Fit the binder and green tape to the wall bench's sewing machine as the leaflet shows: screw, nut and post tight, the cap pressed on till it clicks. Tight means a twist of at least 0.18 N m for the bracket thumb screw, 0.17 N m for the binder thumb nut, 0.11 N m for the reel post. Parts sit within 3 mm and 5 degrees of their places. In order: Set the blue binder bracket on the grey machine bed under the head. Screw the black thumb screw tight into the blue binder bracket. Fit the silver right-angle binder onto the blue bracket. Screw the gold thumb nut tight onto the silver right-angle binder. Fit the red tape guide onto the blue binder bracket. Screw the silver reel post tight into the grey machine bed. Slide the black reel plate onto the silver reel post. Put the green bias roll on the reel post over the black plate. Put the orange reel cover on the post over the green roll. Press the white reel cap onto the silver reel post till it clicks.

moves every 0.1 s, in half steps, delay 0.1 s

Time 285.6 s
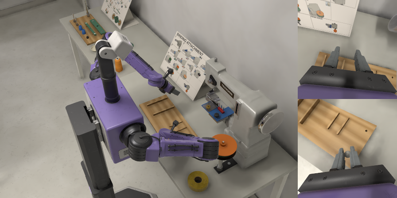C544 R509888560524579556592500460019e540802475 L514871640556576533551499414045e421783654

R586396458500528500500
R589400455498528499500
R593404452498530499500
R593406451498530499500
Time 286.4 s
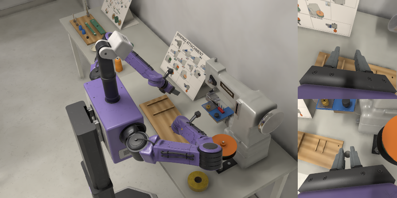C544 R538856544541579545574500433019e538778448 L515871640556576533551499414045e421783654

R600424432500534500500
R600430427500534500500
R599440425498534499500
R594452425498532499500
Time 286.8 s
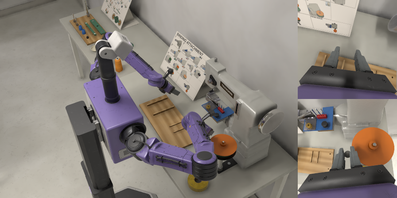C544 R554843533548579537560501420019e531773434 L514871640556576533551499414045e421783654

R581474434498528499500
R565496446500522500500
R540520466500514500500
R522532481
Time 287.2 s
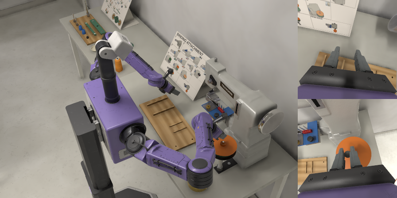C544 R567839522553580529547500412019e526773427 L514871640556576533551500414045e421783654

R508528493
hold
hold
hold
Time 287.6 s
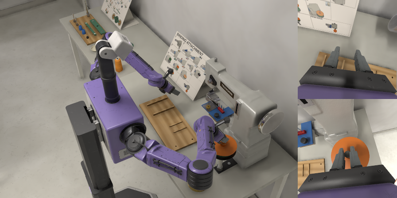C544 R569843521554579528545500411019e526775426 L515871640556576533551500414045e421783654

hold
R500502500
R501504498
R501506498
R501506498
R501508498
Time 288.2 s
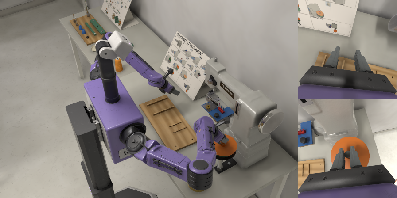C544 R569844520554580528545500411019e526775426 L515871640556576533551500414045e421783654

R500510500
R500510500
R500510500
R500512500
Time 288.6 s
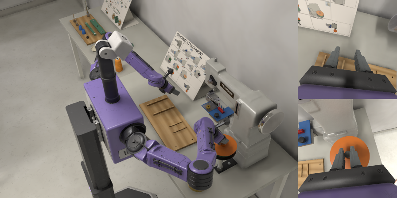C544 R569845520554579528545500411019e526776426 L514871640556576533551500414045e421783654

R500514500
R502512501
R500510500
R500510500
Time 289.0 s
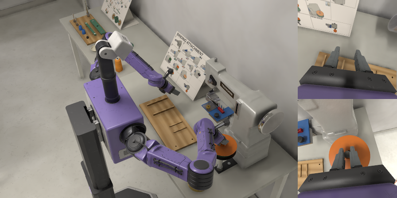C544 R569847520554579528545500411019e527776427 L515871640556576533551500414045e421783654

R500500500500500500500
hold
hold
hold
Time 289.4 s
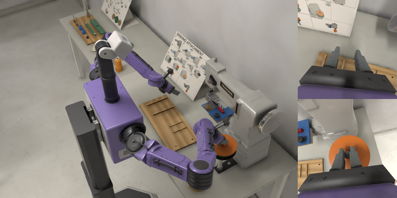C544 R569847520555579528546500411019e527776427 L514871640556576533551500414045e421783654

hold
hold
hold
R500502500
R500504500
R500506500
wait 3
R500508500
hold
R502508501
R501506498
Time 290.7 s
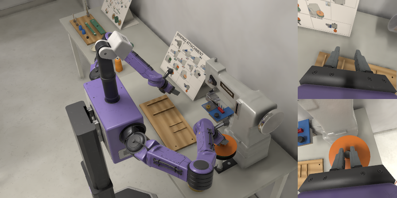C544 R569847520555579528546500411019e527776426 L514871640556576533551500414045e421783654

hold
R498508499
hold
R499506502
hold
R501508503
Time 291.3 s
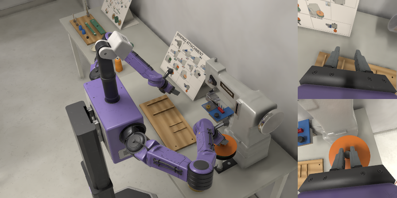C544 R569847520555579528546500411019e527776426 L514871640556576533551500414045e421783654

hold
R501506503
R504506502
hold
R504508500
R504506500
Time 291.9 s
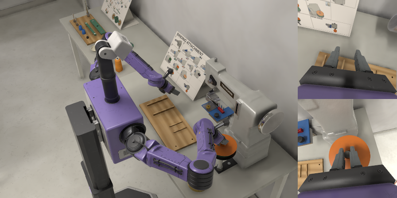C544 R569847520555579528546500411019e527776427 L514870639556576533551500414045e421783654

R505506498
R503508497
R504508495
R502508496
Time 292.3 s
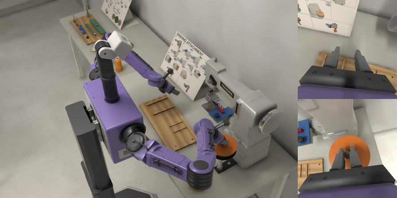C544 R569847520555579528546500411019e527776426 L514871640556576533551499414045e421783654

R500506496
hold
R499508497
R496508498
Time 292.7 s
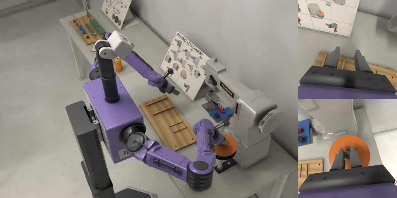C544 R569847520555579528546500411019e526777426 L514871640556576533551499414045e421783654

hold
R496508500
R497508503
hold
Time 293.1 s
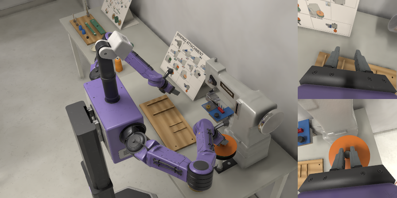C544 R569847520555579528546500411019e526776426 L514871640556576533551500414045e421783654

R496508505
R497508505
R497506505
R499506506
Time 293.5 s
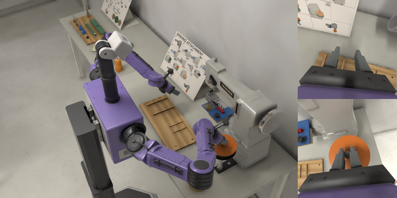C544 R569847520555579527545499411019e527776427 L515870639556576533551500414045e421783654

R500506509
hold
R503506508
hold
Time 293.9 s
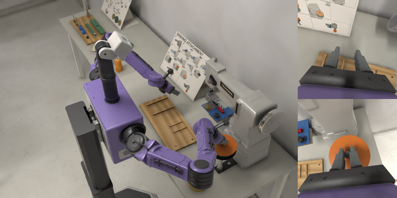C544 R569847520555579527545499411019e527776427 L514870639556576533551500414045e421783654

R505506509
R507506508
hold
R508506506
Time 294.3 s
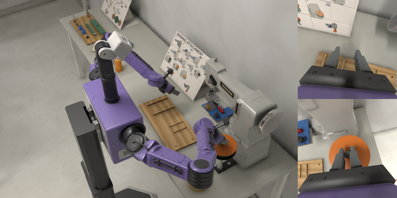C544 R569847520555579527545499411019e527776428 L514870639556576533551500414045e421783654

R509506504
R510506502
R508506502
R507506499500502500500
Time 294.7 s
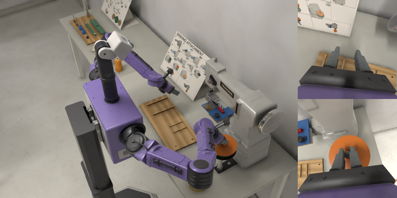C544 R569847520554580527545500411019e527776427 L514870639556576533551500414045e421783654

R505506498
R504508495
R502508496
hold
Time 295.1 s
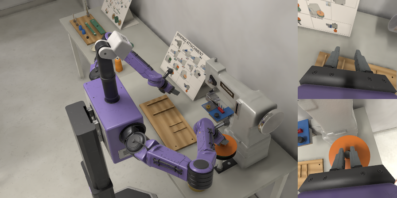C544 R569847520554579527545500411019e527776427 L514871640556576533551499414045e421783654

R503506497
R504508495
R501508494
R498508495
R498508495500502500500
